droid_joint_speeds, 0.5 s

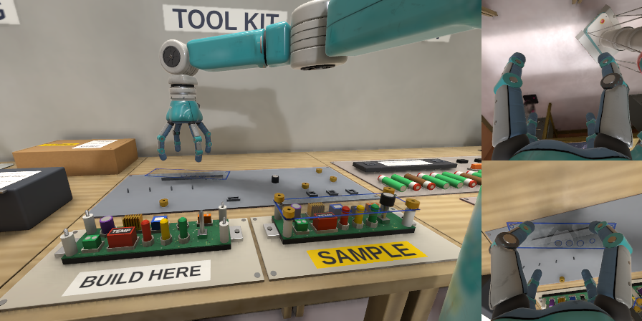R joints 81 52 -74 64 93 -86 -146, 587 -328 927, 0 1 -100, -99 12 0, 105, tips 0 -59 124, 59 0 124, 0 59 123, -59 0 123. L joints 87 103 -52 119 -59 108 -46, 312 399 1148, 0 0 -100, 0 -100 0, 126, tips 0 73 123, 73 0 123, 0 -73 123, -73 0 123. Torso joints 419. Base. Head -46 17. Camera 142 -67 1057, 67 -69 -29, -72 -70 0

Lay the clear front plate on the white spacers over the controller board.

[0.00, -0.02, 0.00, -0.03, -0.01, 0.00, -0.01, 0.17, 0.000, 0.000, 0.000, 0.000, 0.000, 0.000, 0.000, 0.000, 0.000, 0.000, 0.000, 0.000, 0.00, 0.00, 0.00, 0.00, 0.00, 0.00, 0.00, 0.00, 0.000, 0.000, 0.000, 0.000, 0.000, 0.000, 0.000, 0.000, 0.000, 0.000, 0.000, 0.000, 0.000, 0.000, 0.000, 0.000, 0.00, 0.00]
